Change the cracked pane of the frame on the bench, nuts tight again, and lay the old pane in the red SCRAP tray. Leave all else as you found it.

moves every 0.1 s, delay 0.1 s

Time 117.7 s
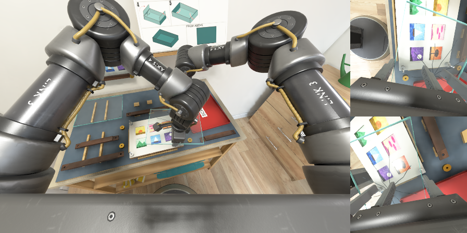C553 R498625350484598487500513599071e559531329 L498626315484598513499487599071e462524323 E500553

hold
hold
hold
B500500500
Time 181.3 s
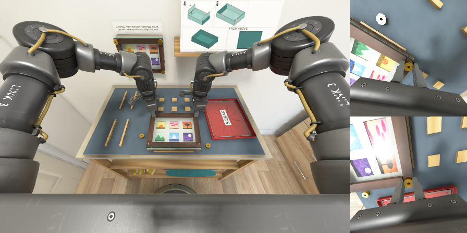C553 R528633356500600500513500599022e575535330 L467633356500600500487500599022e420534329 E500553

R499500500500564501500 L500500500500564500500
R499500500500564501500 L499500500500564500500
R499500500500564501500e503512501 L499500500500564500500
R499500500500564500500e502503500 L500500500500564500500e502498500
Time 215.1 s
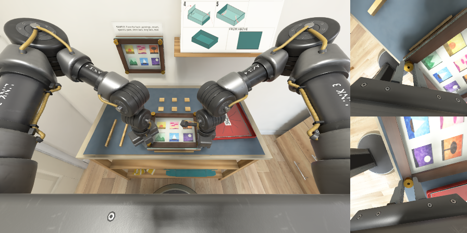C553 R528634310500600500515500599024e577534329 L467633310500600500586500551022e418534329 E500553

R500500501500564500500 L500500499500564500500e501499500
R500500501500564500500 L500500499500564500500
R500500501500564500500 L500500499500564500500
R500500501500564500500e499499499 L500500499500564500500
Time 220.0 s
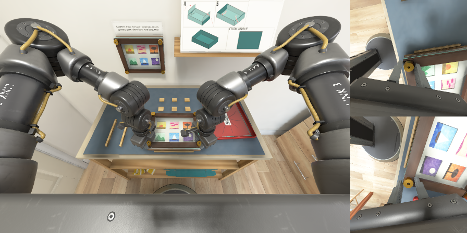C553 R528633310500600500435500576032e577533329 L467633310500600500518500598032e418534329 E500553

R501500500500437500500 L501499500500437500500
R500500499500437500500e499498500 L501499500500436500500
R500500500500449500500 L500500500500448500500
R500500500500471500500 L500500500500470500500
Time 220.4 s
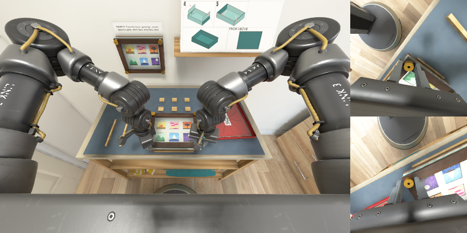C553 R528633310500600500400500508032e576533329 L467633310500600500443500582032e418534329 E500553

R500500500500490500500
hold
R500500500500500500468 L500500500500501500468
hold
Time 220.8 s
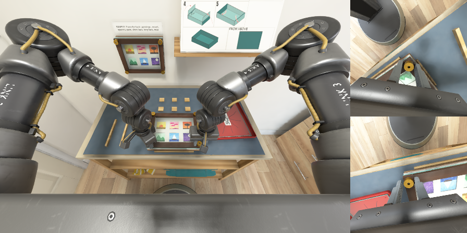C553 R528634310500600500400500499031e576533329 L467633310500600500436500577032e418534329 E500553

hold
hold
hold
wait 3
R500500500500523500500 L500500499500523500500e500498500
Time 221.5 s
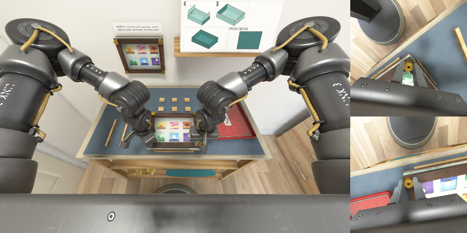C553 R528634310500600500400500499024e577533329 L467633310500600500436500577022e418534329 E500553

R500500500500547500500 L500500499500546500500
R500500500500562500500 L500500499500562500500
R500500500500564500500e500499500 L500500499500564500500e499499500
R500500500500563500500 L500500500500564500500
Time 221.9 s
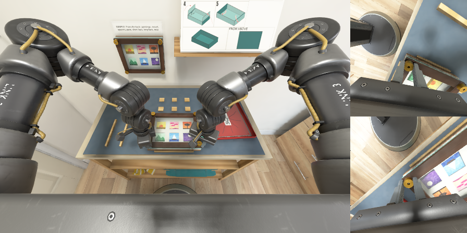C553 R528633310500600500416500554024e577534329 L467633310500600500489500599022e418534329 E500553

R500500500500563500500 L500500500500564500500
R499500500500564500500 L499500500500564500500e498500500
R499500500500564500500 L499500500500563500500
R500500500500564500500e500498500 L500500500500563500500
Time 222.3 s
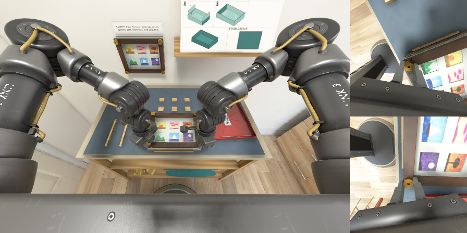C553 R528634310500600500495500600024e577534329 L467634310500600500574500567022e417534329 E500553

R499500500500563500500 L499500500500563500500
R499500501500563500500 L499500500500563500500e502499499
R499500501500563500500 L500500500500563500500
R499500501500563500500 L500500500500564500500
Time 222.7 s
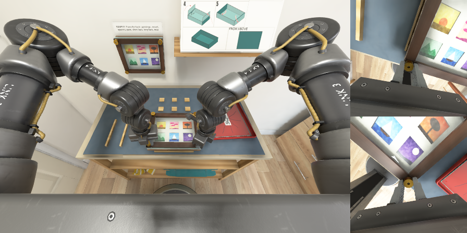C553 R528633310500600500570500571024e576534329 L467633310500600500600500491022e417534329 E500553

R499500501500564500500e499499500 L500500500500564500500
R499500501500564500500 L500500500500564500500
R500500501500564500500 L500500500500563500500e502498500
R500500501500564500500 L500500500500564500500
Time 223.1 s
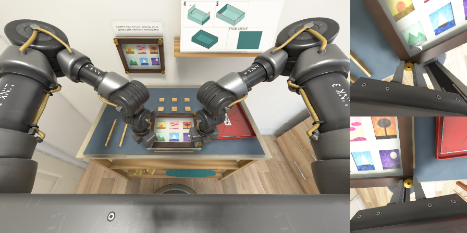C553 R528634310500600500600500496024e577534329 L467633310500600500560500420022e417534329 E500553

R500500501500564500500e500499500 L500500500500564500500
R500500501500563500500 L501500500500563500500
R500500501500564500500 L501500500500564500500
R501500501500564500500e500499500 L501500500500564500500e503499499
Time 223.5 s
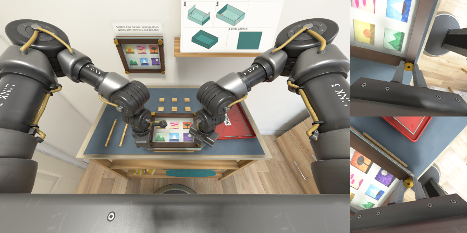C553 R528634310500600500571500430024e577534329 L467634310500600500491500400022e418534329 E500553

R501500501500564500500 L501500500500564500500
R501500501500563500500 L501500500500563500500
R501500501500563500500 L501500499500563500500
R501500500500564500500e500499500 L500500499500564500500e500500500
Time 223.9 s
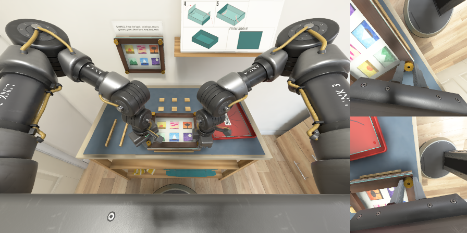C553 R528634310500600500485500401024e577534329 L467633310500600500414500449022e418534329 E500553

R501500500500560500500 L500500499500560500500
R501500500500540500500 L500500499500540500500
R501500500500519500500 L500500499500519500500
hold
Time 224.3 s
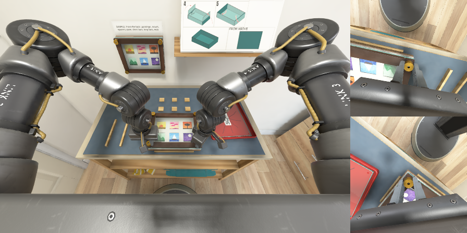C553 R528634310500600500434500425024e577534329 L467633310500600500400500503022e418534329 E500553

hold
hold
R501500500500499500510 L500500499500499500510
R501500500500499500508
hold
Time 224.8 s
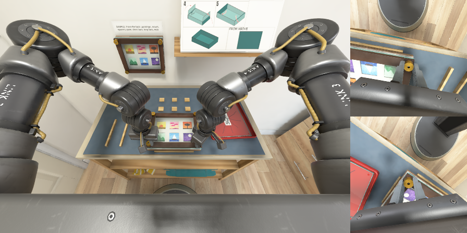C553 R528634310500600500434500425024e577534329 L467633310500600500400500504028e418535329 E500553

hold
R500500500500487500500 L500500500500487500500
R499500500500465500500 L500500500500465500500e500498500
R499500499500446500500 L500500500500446500500
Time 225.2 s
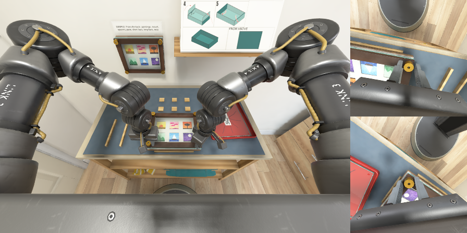C553 R528634310500600500442500419032e577534329 L467634310500600500400500494032e418535329 E500553

R500499499500438500500e497498499 L500500500500438500500
R500499499500436500500 L500500500500436500500
R500500500500437500500 L500500500500437500500e500498500
R500500500500436500500 L500500500500436500500
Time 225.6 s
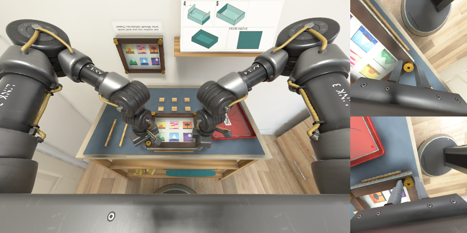C553 R528633310500600500518500402032e577534329 L467633310500600500435500424032e418534329 E500553

R500500500500437500500 L500499500500437500500
R500500500500436500500e499498500 L500500500500436500500
R500500500500436500500 L500500500500436500500
R500500500500436500500 L500500500501436500500e502498500
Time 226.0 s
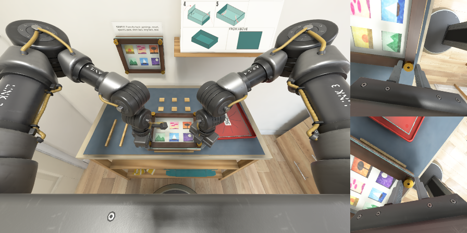C553 R528634310500600500578500438032e577534329 L467634310500600499502499400032e417535329 E500553

R500500500500436500500 L500500500500436500500
R500500500500437500500 L500499500500437500500
R500500500500436500500e500498500 L500500500500436500500e501498500
R500500500500437500500 L500500500500437501500
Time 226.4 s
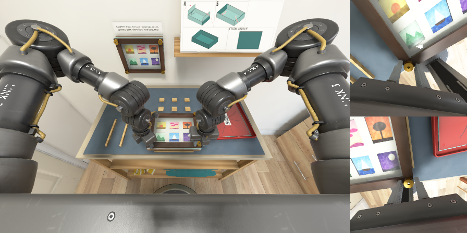C553 R528634310500600500596500528032e576534329 L467634310500600500582500443032e417534329 E500553

R500499500500436501500 L500500500500437500500
R500500499500436501500e502499500 L501500499500436500500
R500500500500437500500 L500500499500436500500
R500500500500436500500 L500500500500436500500e501498500
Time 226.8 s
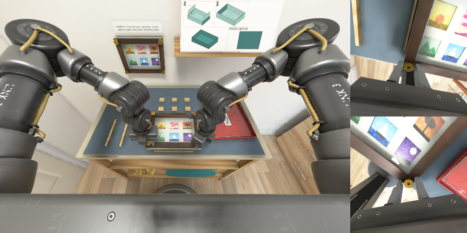C553 R528634310500600500544500590032e576534329 L467634310500600500597500523032e418534329 E500553

R500500500500437500500 L499500500500437500500
R500500500500437500500 L500500500500437500500
R501500500500436500500e499499500 L501499500500436500500e502499499
R500500500500436500500 L500500500500436500500
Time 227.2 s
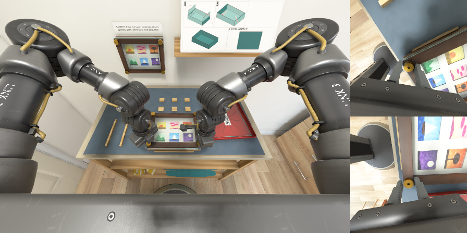C553 R528634310500600500473500596032e577534329 L467634310500600500557500582032e418534329 E500553

R500500499500436500500 L500500500500436500500
R500499499500436500500e500499500 L500500499500436500500e501499500
R500499500500436500500 L500499500500436500500
R500500500500449500500 L500500500500449500500
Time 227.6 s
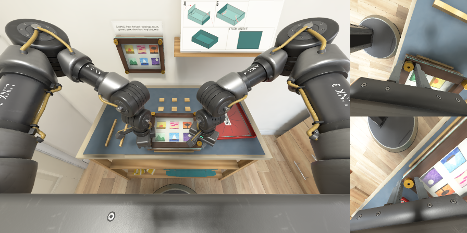C553 R528633310500600500406500534032e576533329 L467633310500600500467500594032e418533329 E500553

R500500500500472500500 L500500500500472500500
R500500500500490500500 L500500500500490500500
hold
R500500500500500500468 L500500500500500500468
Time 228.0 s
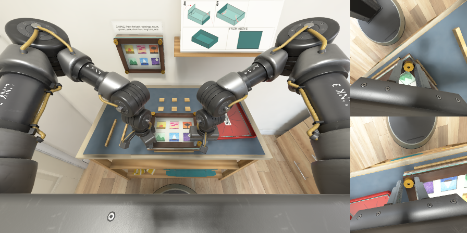C553 R528633310500600500400500499032e577534329 L467633310500600500436500577032e418534329 E500553

hold
hold
hold
hold
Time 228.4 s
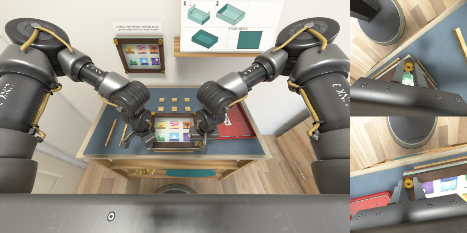C553 R528633310500600500400500499024e577534329 L467633310500600500436500577022e418534329 E500553

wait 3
R500500500500523500500e499498500 L500500500500523500500
R500500500500547500500 L500500500500547500500
R500500500500562500500 L500500500500562500500e500499500
R500500500500564500500 L500500500500563500500
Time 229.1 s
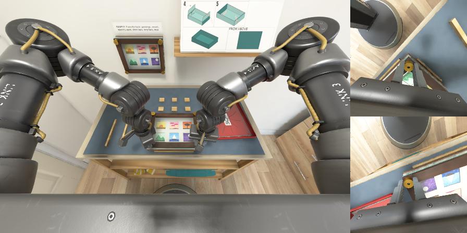C553 R528634310500600500403500526024e576533329 L467634310500600500459500591022e418534329 E500553

R500500500500564500500e500499500 L500500500500564500500
R500500500500563500500 L500500500500564500500
R500500500500564500500 L500500500500564500500e500499500
R500500500500564500500 L500500500500564500500
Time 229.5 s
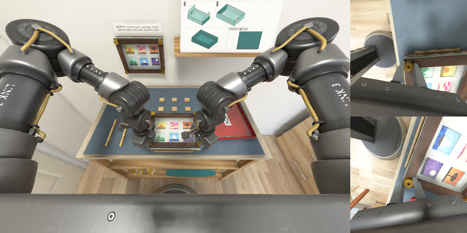C553 R528634310500600500454500589024e576534329 L467634310500600500540500592022e418534329 E500553

R500500500500564500500e500499500 L500500500500564500500
R500500500500563500500 L500500500500563500500
R500500500500564500500 L500500500500564500500e503499499
R500500500500564500500 L500500500500564500500
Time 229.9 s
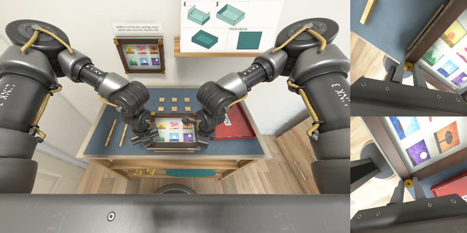C553 R528634310500600500545500590024e577534329 L467634310500600500598500522022e418534329 E500553

R500500500500564500500e500499500 L500500500500564500500
R500500500500564500500 L500500500500563500500
R500500500500564500500 L500500500500564500500
R500500500500564500500e499500500 L500500500500564500500e503499499
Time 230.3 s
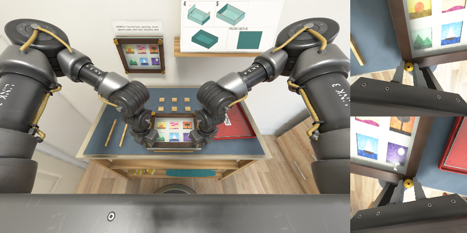C553 R528634310500600500596500526024e577534329 L467634310500600500582500442022e417535329 E500553

R500500500500563500500 L500500500500564500500
R500500500500564500500 L500500500500564500500
R500500500500564500500e499500500 L501500500500564500500
R500500500500564500500 L501500500500563500500
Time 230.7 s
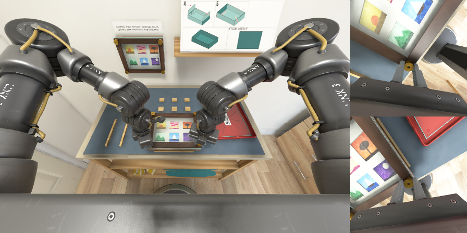C553 R528634310500600500584500446024e577534329 L467634310500600500512500401022e418534329 E500553

R500500500500564500500 L501500500500564500500
R500500500500563500500 L501500500500564500500e501499500
R500500500500563500500e499499500 L501500500500564500500
R500500500500564500500 L500500500500564500500
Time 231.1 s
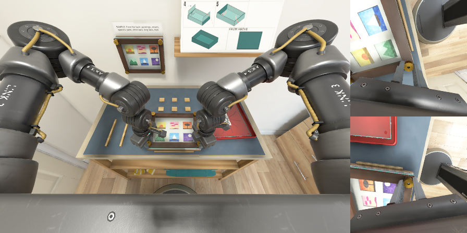C553 R528634310500600500526500404024e577535329 L467634310500600500442500419022e418535329 E500553

R500500500500563500500 L500500500500563500500
R500500500500560500500e500500500 L500500499500559500500e500500500
R500500500500541500500 L500500499500541500500
R500500500500519500500
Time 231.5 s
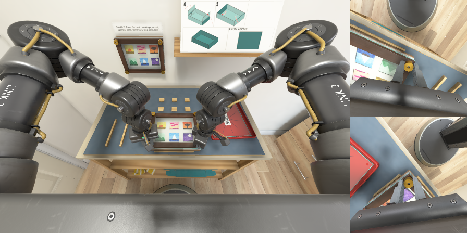C553 R528634310500600500440500420024e577534329 L467634310500600500400500495022e418534329 E500553

hold
hold
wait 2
R500500500500500500510 L500500499500500500510
R500500500500500500508
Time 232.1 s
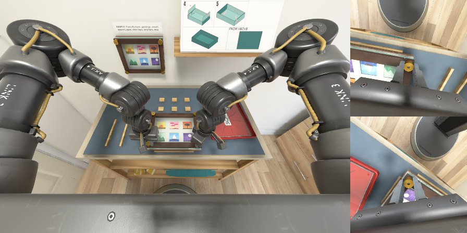C553 R528634310500600500434500425024e577534329 L467634310500600500400500504022e418534329 E500553

hold
hold
R500500499500487500500 L500500500500487500500
R500500499500465500500 L500500501500465500500
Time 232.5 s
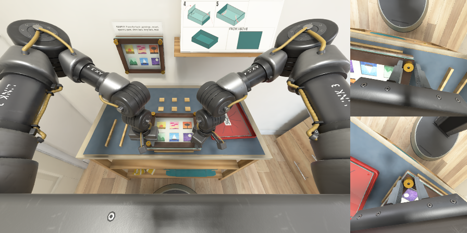C553 R528634310500600500434500425032e577534329 L467634310500600500400500503032e418535329 E500553

R500500500500446500500e500499500 L500500501500446500500e500499500
R500500500500438500500 L500500500500437500500
R500500500500436500500 L500500500500436500500
R500500499500436500500e499499500 L500500499500437500500e501499499
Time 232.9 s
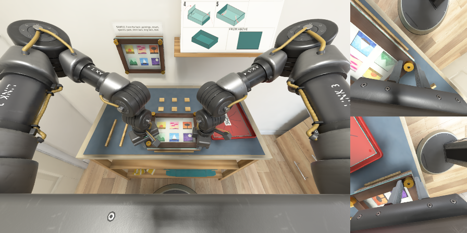C553 R528634310500600500507500400032e577535329 L467634310500600500427500432032e418535329 E500553

R500500500500436500500 L500499500500436500500
R500499500500437500500 L500499500500436500500
R500500500500437500500 L500500500500436500500
R500500500500436500500e499498500 L500500500500436500500e500499500
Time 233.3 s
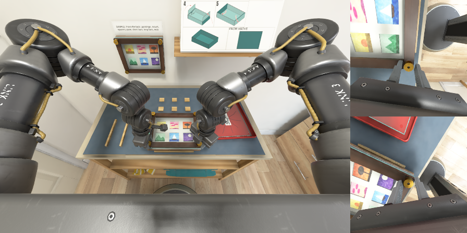C553 R528634310500600500579500438032e577534329 L467634310500600499503500400032e417535329 E500553

R500500500500436500500 L500500500500437500500
R500499500501436500500 L500500500501437500500
R500500500500436500500 L500500499500436500500
R500500500500436500500e500499500 L500500499500436500500e503498499
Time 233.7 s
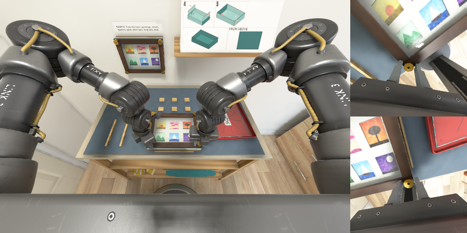C553 R528634310500600500598500518032e576534329 L467634310500600500576500435032e417535329 E500553

R500500500500437500500 L500500500500436500500
R500500500500437501500 L500500500500437500500
R500500500500437500500e500499500 L501499500500437500500
R500500500500436500500 L500500500500436500500
